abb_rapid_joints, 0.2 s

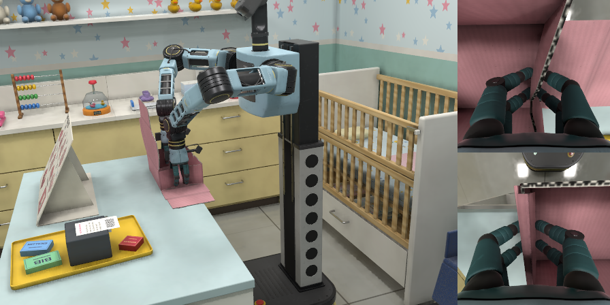R joints 101 34 -126 110 -92 59 163, 411 -131 850, 0 0 -100, -1 100 0, 11, tips 19 -18 129, 19 9 128, -19 10 129, -19 -17 129. L joints 99 25 -126 104 -89 57 166, 419 88 839, 0 0 -100, 0 100 0, 0, tips 21 7 129, 19 -8 129, -19 -6 129, -19 8 129. Torso joints 714. Base. Camera 701 1657 1481, -27 -91 -32, -95 31 -5
T_ROB_R: MoveAbsJ [100.8,34.2,-126.4,110.2,-92.0,58.7,163.4], vmax, fine, tool0;
T_ROB_R: g_MoveTo 11.2;
T_ROB_R: Set_thumb [19.0,-18.1,128.8];
T_ROB_R: Set_index [18.6,9.3,128.1];
T_ROB_R: Set_middle [-18.6,10.0,128.7];
T_ROB_R: Set_ring [-18.6,-17.5,128.6];
T_ROB_L: MoveAbsJ [98.9,24.6,-125.9,103.7,-89.4,56.7,166.3], vmax, fine, tool0;
T_ROB_L: g_MoveTo 0.0;
T_ROB_L: Set_thumb [20.5,7.3,129.1];
T_ROB_L: Set_index [18.6,-7.5,129.1];
T_ROB_L: Set_middle [-18.6,-6.0,128.5];
T_ROB_L: Set_ring [-18.6,8.2,129.5];
Set_torso [714.1];
Set_base [0.0,0.0,0.0];

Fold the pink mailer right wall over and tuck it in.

T_ROB_R: MoveAbsJ [100.8,34.3,-126.5,110.6,-92.1,58.6,163.5], vmax, fine, tool0;
T_ROB_R: g_MoveTo 9.4;
T_ROB_R: Set_thumb [19.0,-16.9,128.8];
T_ROB_R: Set_index [18.6,8.5,127.8];
T_ROB_R: Set_middle [-18.6,9.0,128.3];
T_ROB_R: Set_ring [-18.6,-14.8,128.7];
T_ROB_L: MoveAbsJ [98.7,24.6,-126.0,103.5,-89.4,56.6,166.3], vmax, fine, tool0;
T_ROB_L: Set_thumb [20.9,-1.0,125.4];
T_ROB_L: Set_index [18.6,4.4,123.6];
T_ROB_L: Set_middle [-18.6,9.6,119.9];
T_ROB_L: Set_ring [-18.6,-7.1,122.1];
Set_base [-0.1,0.1,0.0];
